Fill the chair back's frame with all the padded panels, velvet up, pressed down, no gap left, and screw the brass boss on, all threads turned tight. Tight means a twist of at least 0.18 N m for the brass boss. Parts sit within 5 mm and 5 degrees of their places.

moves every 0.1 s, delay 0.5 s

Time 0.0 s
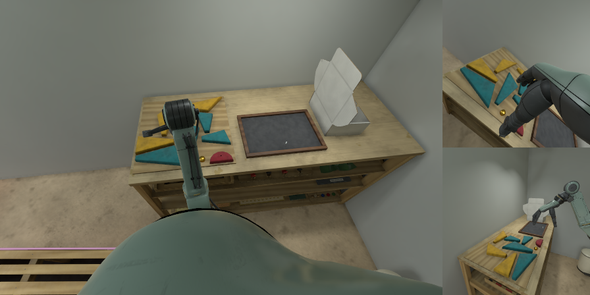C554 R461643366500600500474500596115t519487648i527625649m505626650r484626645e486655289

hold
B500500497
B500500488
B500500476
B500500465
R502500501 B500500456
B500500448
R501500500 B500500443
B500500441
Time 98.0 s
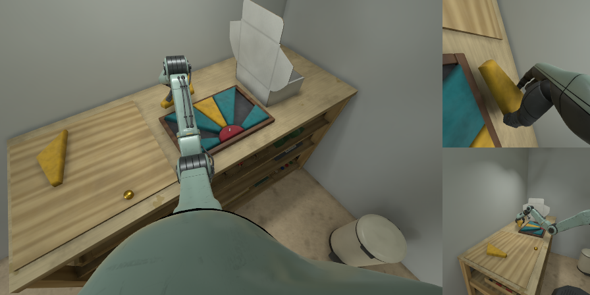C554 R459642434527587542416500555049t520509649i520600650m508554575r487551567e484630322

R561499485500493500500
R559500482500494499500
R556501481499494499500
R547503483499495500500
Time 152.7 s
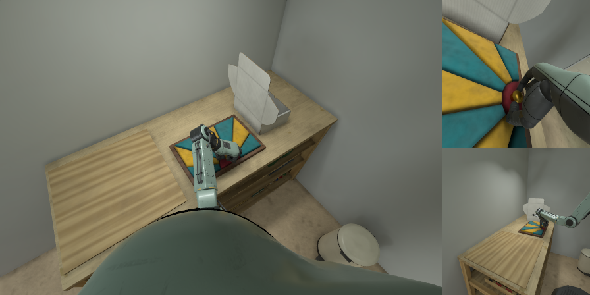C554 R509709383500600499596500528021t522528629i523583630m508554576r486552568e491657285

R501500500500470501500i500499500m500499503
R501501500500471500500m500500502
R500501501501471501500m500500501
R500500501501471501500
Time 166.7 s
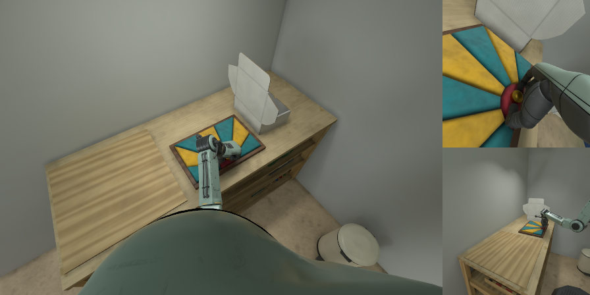C554 R509709383500600499576500565023t522527629i522586630m508552586r487550575e494661275

R501500501501471500500
R501500501501471501500
R500500500500472501500
R500500501500471500500
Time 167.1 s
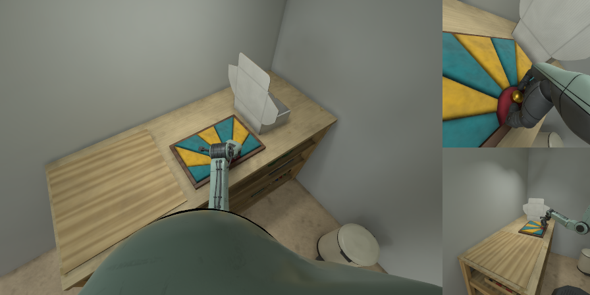C554 R509709383500600499532501595023t522527629i522586630m508552589r487548579e497663269

R500500501500470500500
R500501501500470500500
R500500501500468500500
R499500500499466501500
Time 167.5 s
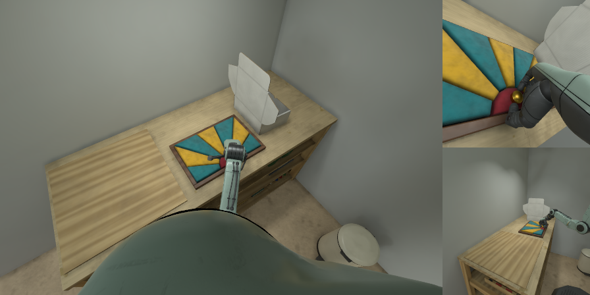C554 R509709383500600500494500600022t522527629i522585630m508552589r487548579e501663269

R499500501499464501500
R500500501499462500500
R499500501499460500500
R499500500499459500500
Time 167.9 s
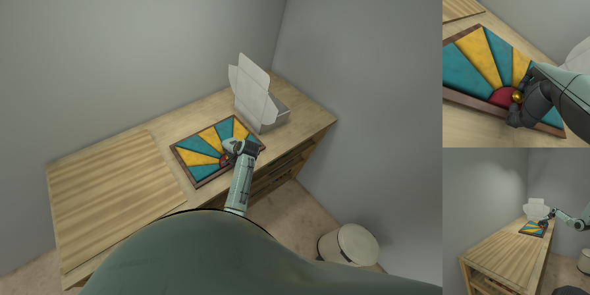C554 R509709384501600501443500582022t522527629i522585630m508552589r487548579e505660278

R499500500499459500500
R499500500499461500500t500502500i500498501
R499500499500464500500t500505500i501496501
R499500499500465499500i501495501
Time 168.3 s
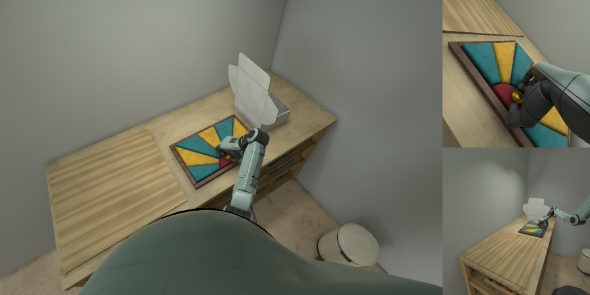C554 R509709384500600501407500536022t522527629i522585630m508552589r487548579e512652293

R499500499499471499500i501495500
R499500500499480500500t499497499i500495500
R499500500500489500500t499497499i500495500
Rt500501499i500498499
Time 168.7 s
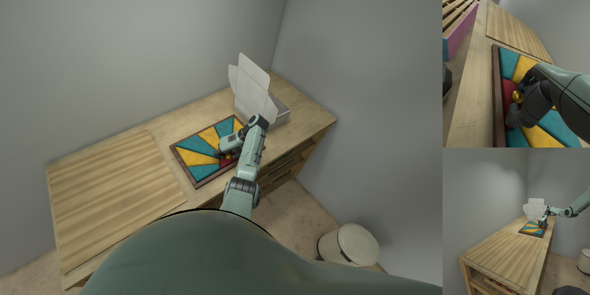C554 R508709384499600501401499485019t522529629i523583630m508552589r487548579e515639311

Rt501507498i501494497m500500497r500500497
Rt501512497i502490495m500500496r500500496
R501500500t501512496i502489495
R500500500500506500500t501513496i502487495m500500496r500500497
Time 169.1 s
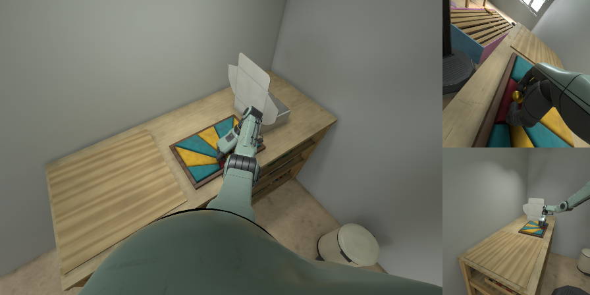C554 R508709384499600500411499454017t522529628i523578631m508552589r487548579e514629322

R501500500500519499500t501509497i502490496m500500496r500500497
R501500500500529500500t501507498i502491497m500500496r500500497
R501500500500533500500t501508497i502490496m500500496r500501497
R501501500500537500500t501510496i502488495m500500496r500501497
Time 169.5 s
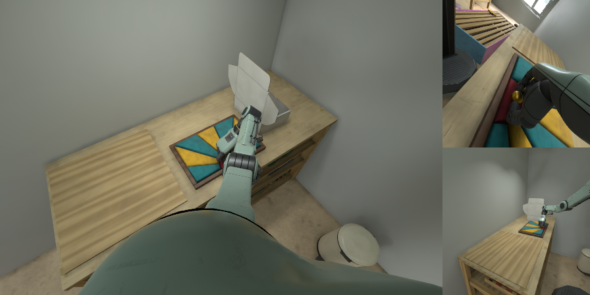C554 R508709384500600500411500454014t522532628i523577630m508552586r487548576e514629322

R501501500501540500500t501511495i502487494m500500496r500501497
R501501499501542500500t501512495i502486494m500501497r500501497
R501501499500542500500
R500501499500541500500m500501499r500502498
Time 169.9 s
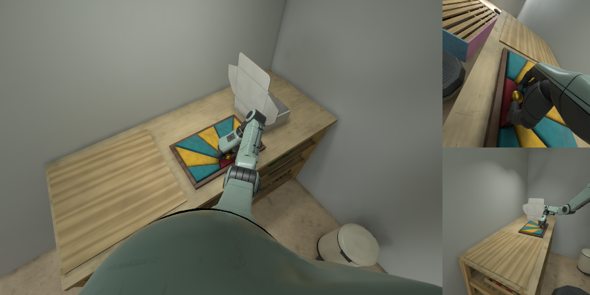C554 R508709384500600500401500490013t522533629i524578631m508552581r487549572e515640311

R500500499501540499500
R500500499501538499500
R500501499500536500500
R500500499500534500500
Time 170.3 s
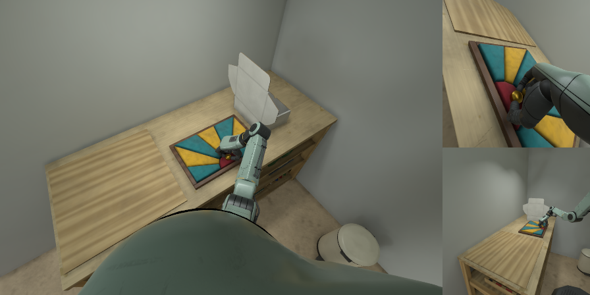C554 R509709384500600499417500556014t522533629i524578631m508553576r487550568e511653292

R500500499500532499500
R500500499500530499500
R499500499500529499500
R499500499500529499500
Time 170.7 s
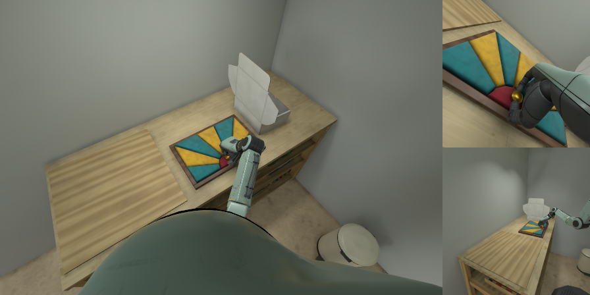C554 R509709384499600500455500589014t522533629i523578631m508554576r486552567e505660277

R499500499500529499500
R499500499500529499500
R499500499500529500500
R499500499500530500500
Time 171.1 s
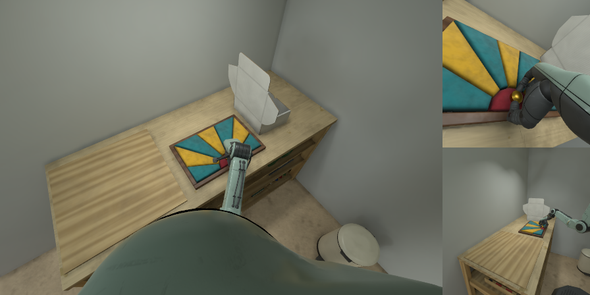C554 R510709383500600500505500600014t522533629i523578631m508554576r487552567e500663269

R499500499499532499500
R499500499499532499500
R499500499500523500500
R499500500500510500500
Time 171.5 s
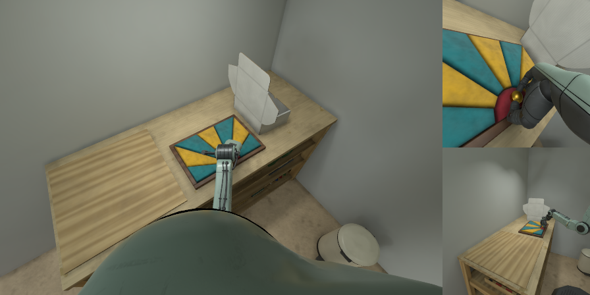C554 R510709383500600500543500590014t522533629i523578631m508554576r487552567e497663268

R500500500
hold
Rt504510496i502488495
R500500500499499500500t502505498i501494498
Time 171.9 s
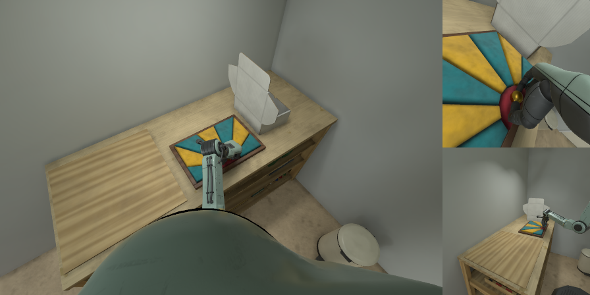C554 R509709383500600501577500564013t520533629i524578631m508554576r487552567e495661274

R500500500499498500500t499500500i500499500
R501500500500494500500t500499500i499500500
R501500500500489500500i500501500
R501501500500482500500t500499499
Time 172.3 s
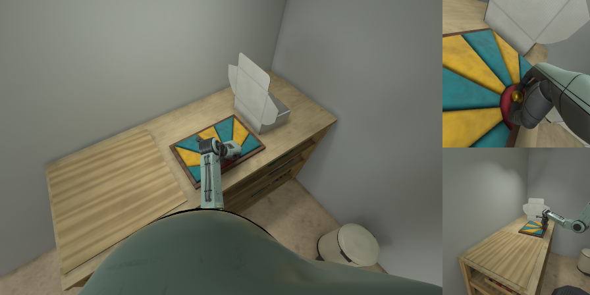C554 R509709383500600500577500563014t520533629i524578631m508554576r487552567e494661274

R501501500500476500500t502501499i500499499m500499507r500498506
R500500500500473500500t502507498i500494498m500499512r500497511
R500500501500472501500t502512496i501489495m500499507r500498506
R500500501501477501500t501514495i502486494m500500498r500501499
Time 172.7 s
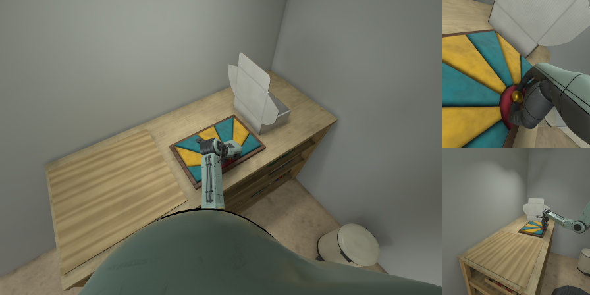C554 R510709383500600500568500573016t520532629i524580631m508554576r487552567e495662273

R500500501501485500500t500512496i502488495m500500496r500500497
R499500501500492500500t499513496i502487495m500500496r500501497
Rt499513495m500500496r500501497
R500500500500507500500r500501497
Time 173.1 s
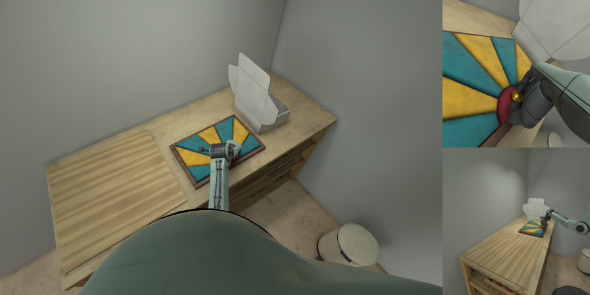C554 R510709383500600499534500594013t523533628i523578630m508552585r487549575e497663268

R500500500500519500500m500501497r500501497
R499500500500526500500
R500500499500527500500t502511496i502489495m500501498r500501498
R501500499500527500500t503513495i502487494
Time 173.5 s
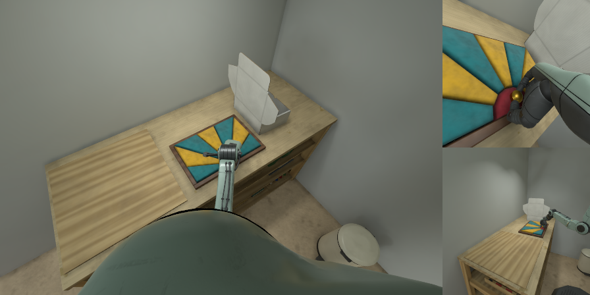C554 R510709383500600500524500597013t523534629i523578631m508553580r487550571e498663268

R500500499499527500500t504513495
R500499499499519499500
R500499500499508499500
R500499500500502500500
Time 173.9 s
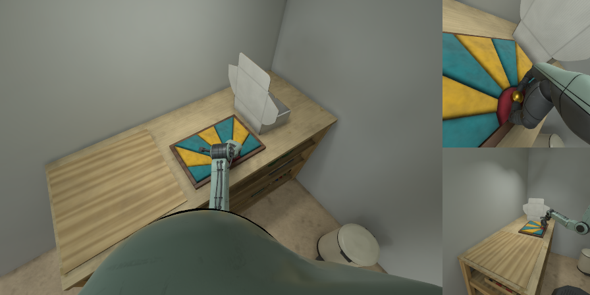C554 R510709383500600501559500581013t519534629i523578630m508554576r487552568e497663269

hold
Rt505511495i502489495
Rt502505498i501495498
Rt499500500i500500501
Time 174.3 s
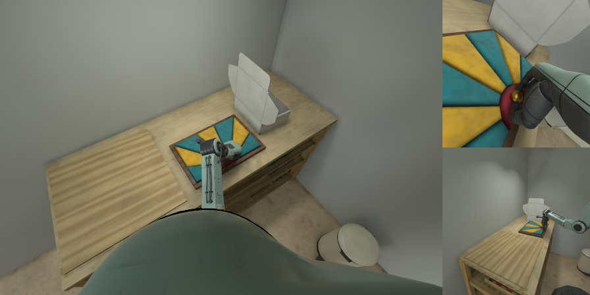C554 R510709382501600500576500566013t518534629i523578630m508554576r487552568e495661274

R500499500499499500500t500499500i500501500
R500498500499498500500i500499500
R500497500500495500500i500499499
R500494500500491500500t500499499i499500499
R500490500500487500500t500495500i499504499
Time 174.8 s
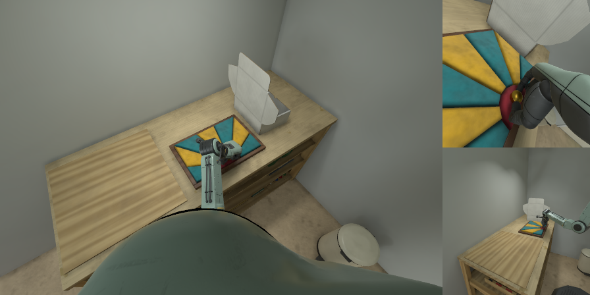C554 R510709383500600500575499566014t518533629i523579631m508554576r487552568e495662274

R500488499501484501500t502491500i499509499m500499506r500498505
R500485496504482500500t502490503i499511502m500500507r500499506
R500480490509481499500t498490509i498510507m500500507r500499506
R499472483515481497500t498490514i498508512m500500507r500499506
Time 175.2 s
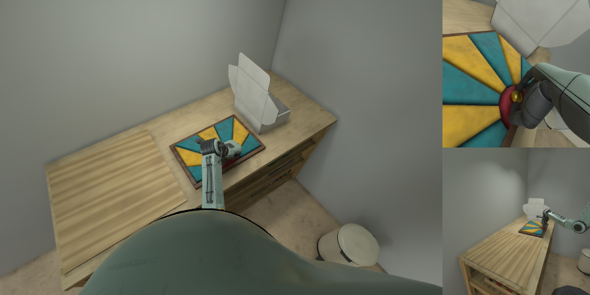C554 R510707383501600500568500574016t518532628i523580630m508554576r487552568e495662272

R499467477521481496500t500492514i498510516m500499506r500498505
R499465475523482495500t503492510i499506511r500499504
R499467476521483494500t504492505i500508506m500500502
R499474483516485494500t502495502i500506502
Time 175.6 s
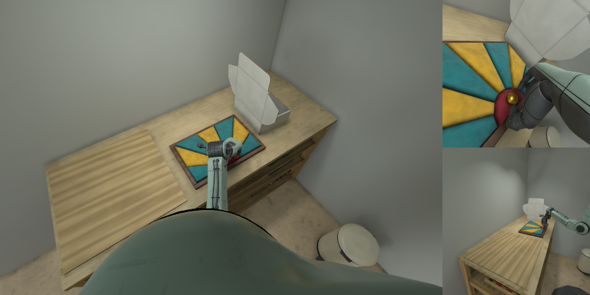C554 R509699380501600510545491589035t518519635i521593636m508553584r487550574e497664264

R499483490511488495500t500496501r500500501
R500490496506492496500
R500495499502495498500t499498500
Rt499499500
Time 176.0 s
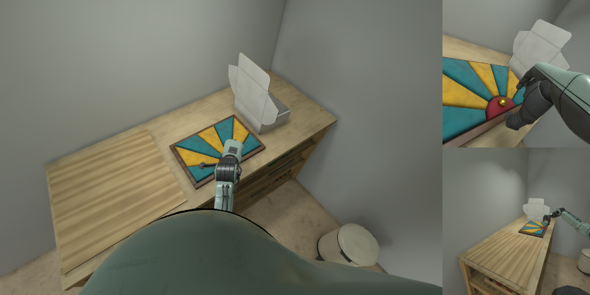C554 R509685373503593538520463590049t520509648i519603649m508552589r487549579e496665240

R500500500500499500500
R500500500
hold
hold
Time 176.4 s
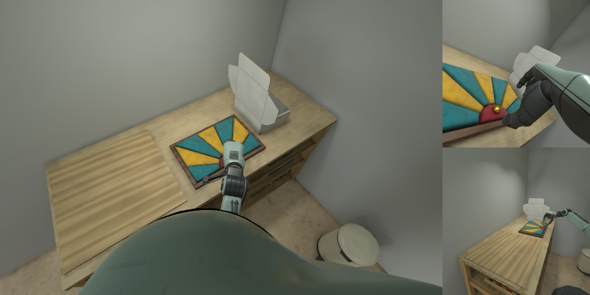C554 R509679370503588548505452588056t520505649i519607650m508553589r487549580e494665234

hold
hold
hold
hold
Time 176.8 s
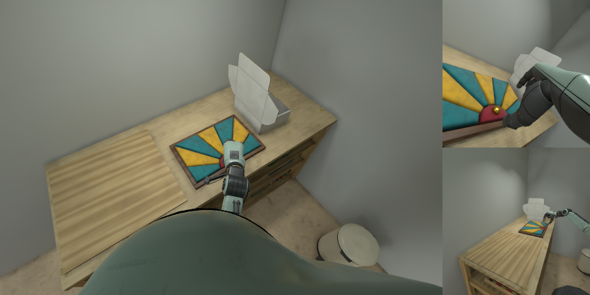C554 R509679370502588548505452588056t519505649i519607650m508553589r487549580e494665234

hold
hold
hold
hold
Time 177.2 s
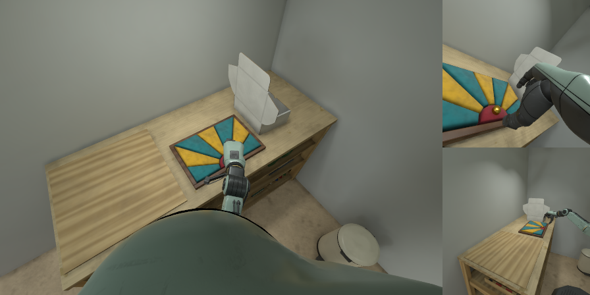C554 R509679370502588548505452588056t519505649i519607650m508553589r487549580e494665234

hold
hold
